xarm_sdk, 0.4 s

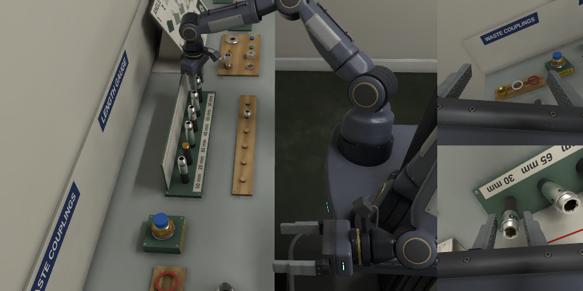R 588 -397 94, 0 0 -100, 39 92 0, 37. L 322 342 322, 98 -7 -21, -15 -89 -43, 110. Base. Camera 373 743 1047, 9 -66 -74, -100 -8 -5
right.set_servo_cartesian([588.2, -397.0, 93.8, 179.9, -0.1, 156.9])
right.set_gripper_position(288)
left.set_servo_cartesian([321.8, 341.5, 321.6, -115.8, -61.6, -70.9])
left.set_gripper_position(850)
base.move(0.0, 0.0, 0.0)

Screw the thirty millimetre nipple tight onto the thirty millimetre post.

right.set_servo_cartesian([588.5, -396.4, 93.9, 179.9, -0.2, 210.0])
left.set_servo_cartesian([321.9, 341.7, 321.5, -115.8, -61.7, -70.9])
base.move(0.0, -0.1, 0.0)
